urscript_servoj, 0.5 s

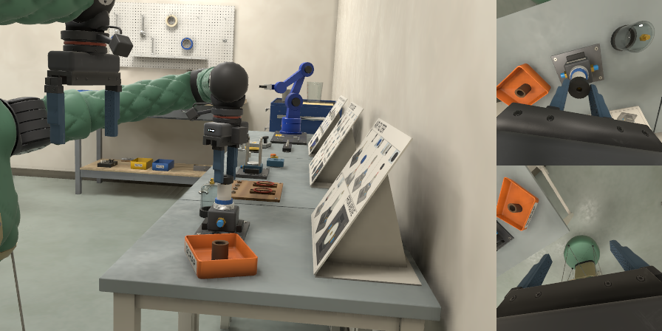R joints 120 49 -89 126 -61 97 -95, 541 -144 1061, 0 0 -100, -10 -100 0, 110. L joints 111 58 -98 123 104 -93 -130, 623 252 932, 0 0 -100, 25 97 0, 36. Torso joints 455. Camera 1039 -846 1166, -31 93 -17, 95 32 5
servoj([2.0916, 0.8482, -1.5618, 2.1942, -1.0654, 1.6862, -1.6642]) # right
rq_move(0) # right
servoj([1.9416, 1.0193, -1.7102, 2.1479, 1.8220, -1.6153, -2.2702]) # left
rq_move(171) # left
set_torso([0.455])

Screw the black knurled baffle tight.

servoj([1.9417, 1.0187, -1.7095, 2.1464, 1.8236, -1.6158, -2.2709]) # left
rq_move(148) # left
